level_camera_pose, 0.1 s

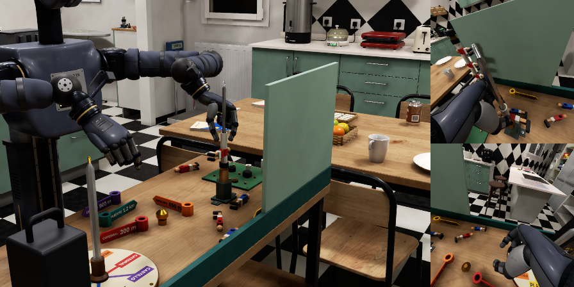R -198 398 1108, 29 91 28, 70 0 -72, 16, tips 15 25 124, 15 69 125, 7 43 74, -10 40 66, -22 39 60. L 23 410 1355, 4 92 -39, -99 0 -11, 13, tips 15 -27 124, 15 -66 126, 7 -45 64, -10 -43 56, -22 -41 51. Base. Camera 600, 0 30 95, 100 0 0
R451599527529591528570500428016t500500500i500500500m500500500r500500500l500500500 L506602589504592461401500489013t500500500i500500500m500500500r500500500l500500500 B500500500

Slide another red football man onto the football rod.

R450600526529591528570500428016m499500500 L505599592504592461401500489016t500501500i500497500m500500506r500501505l501502505
